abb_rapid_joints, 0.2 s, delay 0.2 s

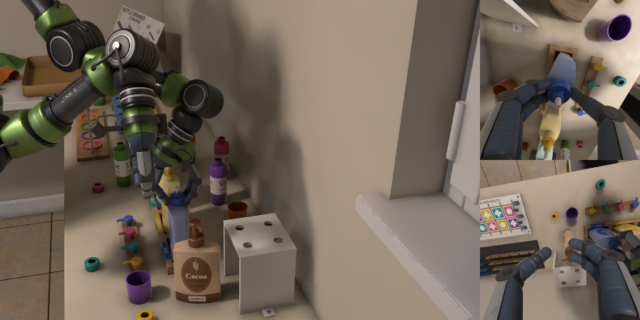R joints 18 -5 133 -42 -110 -125, 365 -385 301, 1 -1 -100, 6 100 -1, 26, tips 0 -22 146, 12 21 146, -12 21 147. L joints -45 39 46 30 -110 54, 447 -209 160, 2 1 -100, -100 -9 -2, 25, tips 0 21 145, 12 -21 146, -12 -20 146. Torso joints 837. Base. Camera 281 -1305 812, 25 86 -45, 96 -27 0
T_ROB_R: MoveAbsJ [17.6,-4.7,133.1,-41.9,-109.9,-125.2], vmax, fine, tool0;
T_ROB_R: g_MoveTo 26.0;
T_ROB_R: Set_thumb [0.0,-21.8,145.5];
T_ROB_R: Set_index [11.5,21.3,146.4];
T_ROB_R: Set_middle [-11.5,21.4,146.5];
T_ROB_L: MoveAbsJ [-44.6,39.1,46.1,30.3,-109.8,53.9], vmax, fine, tool0;
T_ROB_L: g_MoveTo 24.9;
T_ROB_L: Set_thumb [0.0,21.4,144.7];
T_ROB_L: Set_index [11.5,-20.8,146.2];
T_ROB_L: Set_middle [-11.5,-20.4,146.3];
Set_torso [836.7];
Set_base [0.0,0.0,0.0];

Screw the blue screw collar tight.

T_ROB_R: g_MoveTo 26.3;
T_ROB_R: Set_thumb [0.0,-22.1,145.8];
T_ROB_R: Set_index [11.5,21.5,146.5];
T_ROB_R: Set_middle [-11.5,22.1,146.5];
T_ROB_L: MoveAbsJ [-44.3,38.3,47.6,31.7,-108.7,56.8], vmax, fine, tool0;
T_ROB_L: g_MoveTo 9.9;
T_ROB_L: Set_thumb [0.0,11.8,141.7];
T_ROB_L: Set_index [11.5,-11.3,143.2];
T_ROB_L: Set_middle [-11.5,-11.7,143.1];
Set_base [0.2,0.0,0.0];
